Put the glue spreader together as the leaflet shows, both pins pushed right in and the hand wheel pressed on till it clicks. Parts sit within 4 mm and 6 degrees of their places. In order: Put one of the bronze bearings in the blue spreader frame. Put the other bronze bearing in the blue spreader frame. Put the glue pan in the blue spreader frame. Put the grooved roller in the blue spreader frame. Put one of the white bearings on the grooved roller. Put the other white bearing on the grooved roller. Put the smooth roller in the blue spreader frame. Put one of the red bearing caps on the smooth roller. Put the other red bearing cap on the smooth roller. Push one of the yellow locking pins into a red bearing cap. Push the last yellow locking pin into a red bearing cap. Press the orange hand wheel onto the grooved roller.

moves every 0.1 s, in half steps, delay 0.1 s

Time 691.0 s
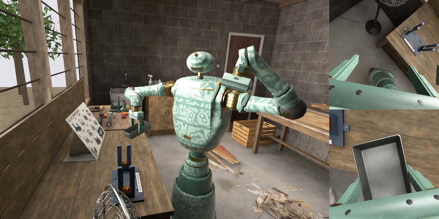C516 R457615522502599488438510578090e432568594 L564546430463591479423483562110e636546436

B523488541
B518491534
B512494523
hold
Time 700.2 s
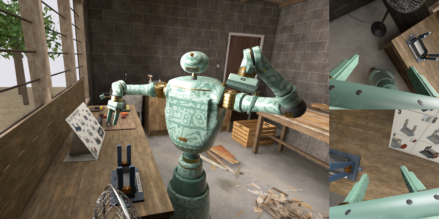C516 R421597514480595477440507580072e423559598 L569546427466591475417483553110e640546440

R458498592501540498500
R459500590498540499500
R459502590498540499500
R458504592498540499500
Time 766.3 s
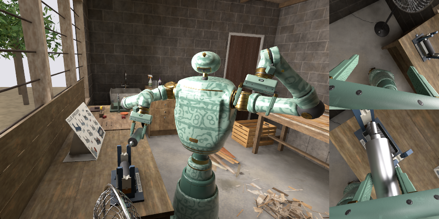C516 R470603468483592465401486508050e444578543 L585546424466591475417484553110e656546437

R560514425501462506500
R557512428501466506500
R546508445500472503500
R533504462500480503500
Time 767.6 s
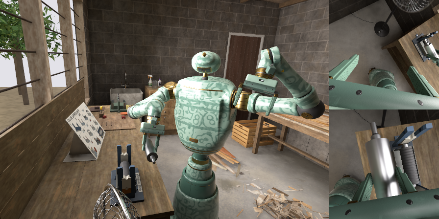C516 R484608449491592462405481476050e455584527 L585546424466591475417483553110e656546437

R406496484
R398500483
R406510484496502502500
R436536490
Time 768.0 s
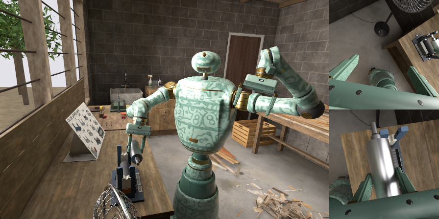C516 R463609444492592461405481476050e453584531 L585546424466591475417483553110e656546437

R470558496
R494562501e515538510
R502552501
R505534504
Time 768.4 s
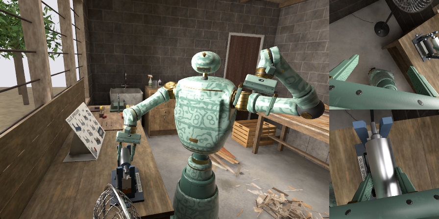C516 R456620443491591460405481477050e454589533 L585546424466591475417483553110e656546437

R503520502
R503506502
R503506502500500500500
hold
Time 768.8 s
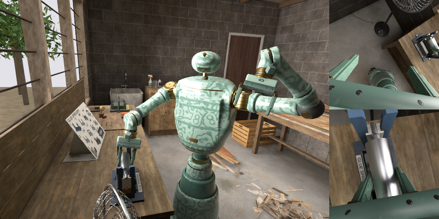C516 R456625443490591460405480477050e456592534 L585546424466591475417483553110e656546437

hold
R502494501500500500500
hold
hold
hold
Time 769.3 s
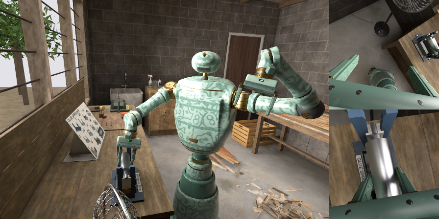C516 R456625443490591460405480477050e455592534 L585546424466591475417483553110e656546437

hold
R502500501500500500510
R502506501
R503510502
hold
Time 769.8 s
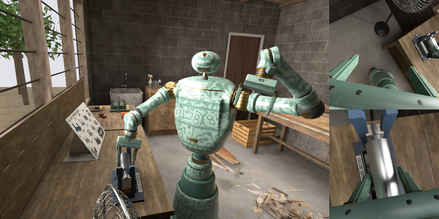C516 R457626443490591460405480477060e456592534 L585546424466591475417483553110e656546437

hold
hold
R501492506
R503474512
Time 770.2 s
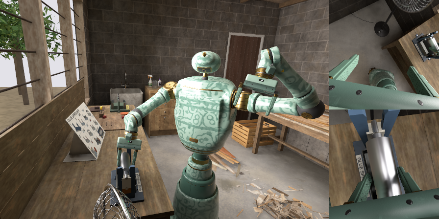C516 R457626443490591460405480477060e456592534 L585546424466591475417483553110e656546437

R506450525
R509428543501502498500
R510420562501508498484
R512432581498514499500
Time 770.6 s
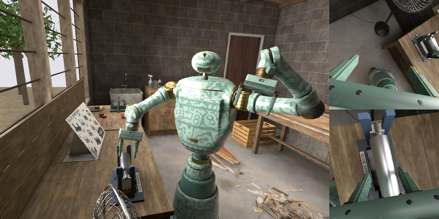C516 R458613451490591460404480479044e450587539 L585546424466591475417483553110e656546437

R514450598498520499500
R512464607498524499500
R507472610498528499500
R497486613498530499500
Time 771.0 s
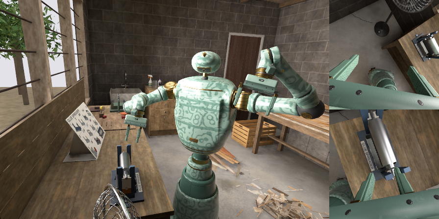C516 R460605469484590460402479493044e444583550 L585546424466591475417483553110e656546437

R481500610498528496500
R461516607497528495500
R446530597497528495500
R434544586495526496500
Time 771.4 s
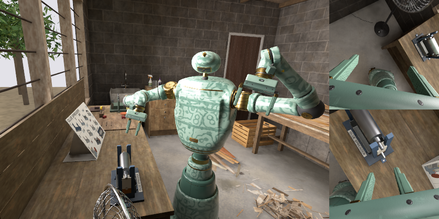C516 R455606491478590461403482513044e439578572 L585546424466591475417483553110e656546437

R429550576495522496500
R428550571497520498500
R433544564497518498500
R447534550496516499500
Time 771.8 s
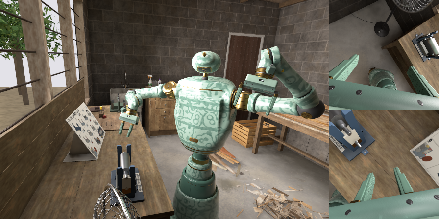C516 R441616506474589463406484529044e441571596 L585546424466591475417483553110e656546437

R465524534497510500500
R483512518
R495504506500502500500
hold
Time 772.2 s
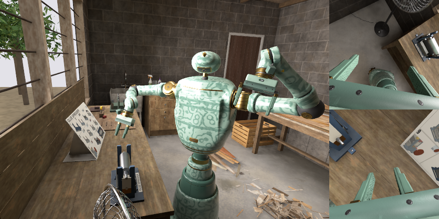C516 R434620512472588463407485535044e444564604 L585546424466591475417483553110e656546437

hold
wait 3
R503500500
hold
hold
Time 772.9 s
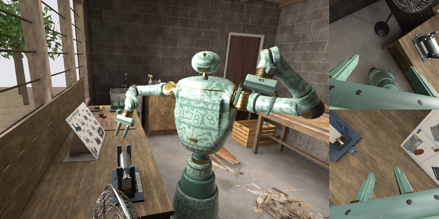C516 R434620512472588463408485535044e443564604 L585546424466591475417483553110e656546437

hold
B500499499
B498496496
B494490492
B490484486
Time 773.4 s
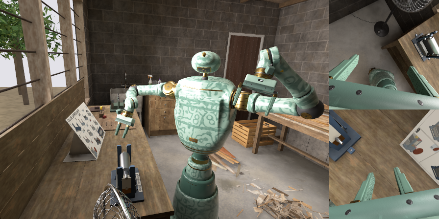C516 R433620515471588463408485536044e443564607 L583546425466591476417483554110e654546438

B487478480
B484472475
B481467471
B479464468
